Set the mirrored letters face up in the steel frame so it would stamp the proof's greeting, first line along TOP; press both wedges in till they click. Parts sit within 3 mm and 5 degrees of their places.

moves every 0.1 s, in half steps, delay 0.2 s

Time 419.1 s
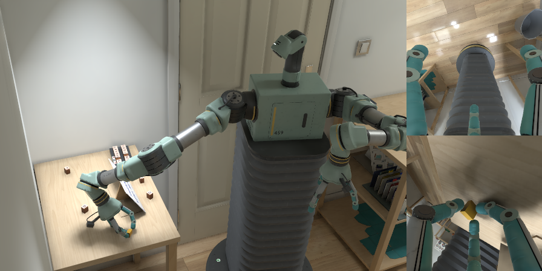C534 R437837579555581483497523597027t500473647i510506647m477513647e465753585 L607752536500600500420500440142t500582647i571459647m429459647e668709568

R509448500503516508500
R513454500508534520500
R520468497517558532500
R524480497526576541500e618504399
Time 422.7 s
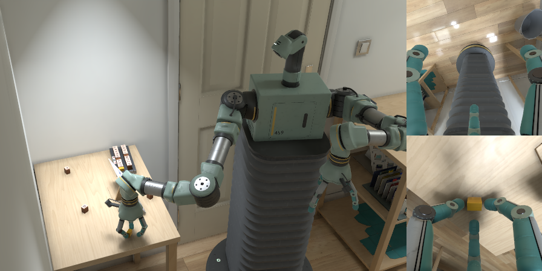C534 R443835576500600500574500567035t500475647i522513647m477513647e509765559 L607752536500600500420500440142t500582647i571459647m429459647e668709568

Rt500503500i496498500
Rt500504499i495498499
Ri494497498
Rt500504498i494495497
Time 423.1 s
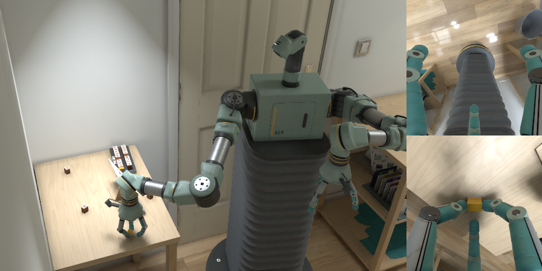C534 R443835576500600500574500567029t500480647i518511647m477513647e509765559 L607752536500600500420500440142t500582647i571459647m429459647e668709568

Rt500504497i495494496
Ri496492496
hold
hold
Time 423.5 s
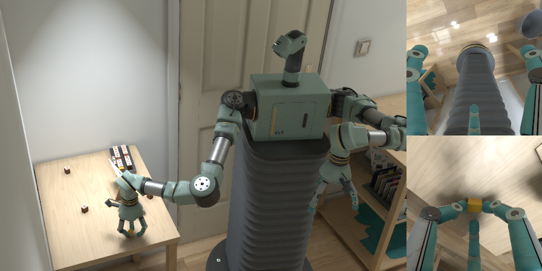C534 R443835576500600500574500567027t500481647i515511647m477513647e509765559 L607752536500600500420500440142t500582647i571459647m429459647e668709568

hold
R501476503
R503452506500502500500
R509420527499506502500
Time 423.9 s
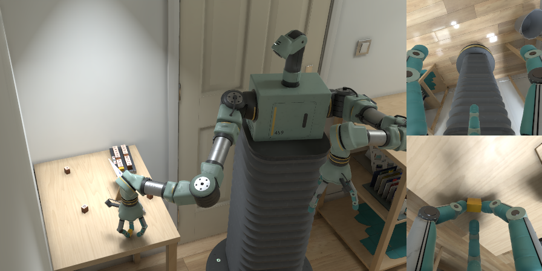C534 R443835576500600500574500567027t500480646i516510646m477513647e509765559 L607752536500600500420500440142t500582647i571459647m429459647e668709568

R516404556497514501500
R525392601496524503500
R529390636494532503500
R526390658494538503500
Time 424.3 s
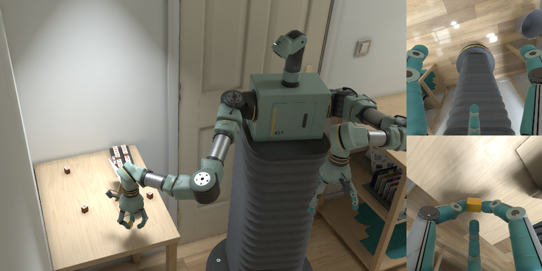C534 R444824580500600499576501565027t500480646i516510646m477513647e509757556 L607752536500600500420500440142t500582647i571459647m429459647e668709568

R521398664494540503500
R509428665495542504500
R500464662495542504500
R487494660495540504500
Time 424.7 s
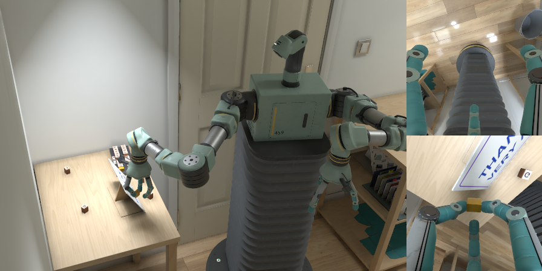C534 R448805605496600495588506547027t500480646i516510646m477513647e497740557 L607752536500600500420500440142t500582647i571459647m429459647e668709568

R477510657495540506500
R466542658496540507500
R458574656498540508500
R445598654498540508500
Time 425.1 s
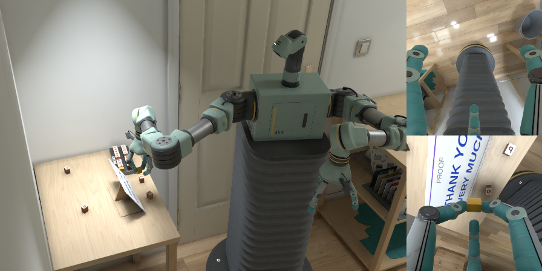C534 R446802633492599493597510523027t500480646i516510646m477513647e473735572 L607752536500600500420500440142t500582647i571459647m429459647e668709568

R438602646498540508500
R442584621498534508500
R454558589499524506500
R472530549502514505500
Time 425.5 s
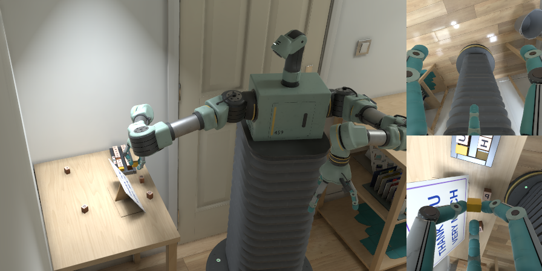C534 R437817660486599494599514498027t500480646i516510646m477513647e454742597 L607752536500600500420500440142t500582647i571459647m429459647e668709568

hold
hold
hold
hold
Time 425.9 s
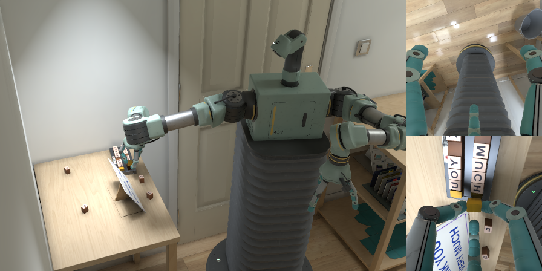C534 R430825672483598495598517487027t500480646i516510646m477513647e449742610 L607752537500600500420500440142t500582647i571459647m429459647e668710568

hold
hold
R503500504
hold
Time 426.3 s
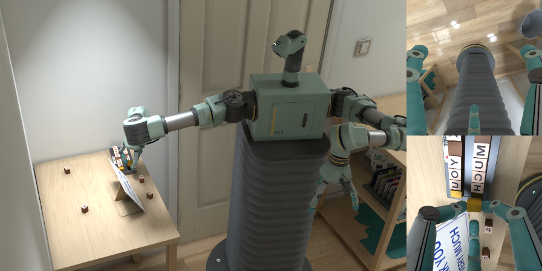C534 R430825671482598496598517487027t500480646i516510646m477513647e449742610 L607752536500600500420500440142t500582647i571459647m429459647e668709568

hold
hold
hold
R501510503498500499500
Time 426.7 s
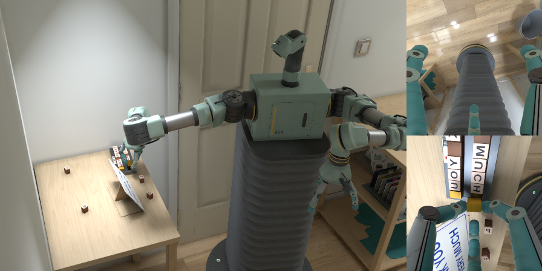C534 R430826671482598496598517487027t500480646i516510646m477513647e449742610 L607752536500600500420500440142t500582647i571459647m429459647e668709568

R501520503496502498500
R499520506e492488520
R498514508e493486519
R501510507e494486517
R502510505e495490513
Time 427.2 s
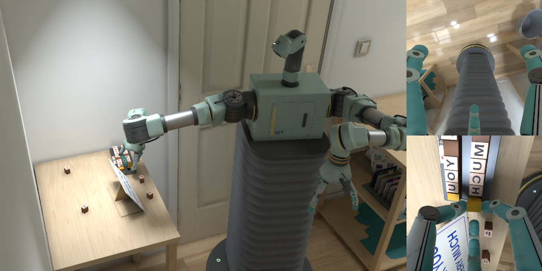C534 R430828672483598494598516486027t500480646i516510646m477513647e448741613 L607752536500600500420500440142t500582647i571459647m429459647e668709568

Re497490505
R504502502
R504500502502500496500
R501502503502500492500e499494502
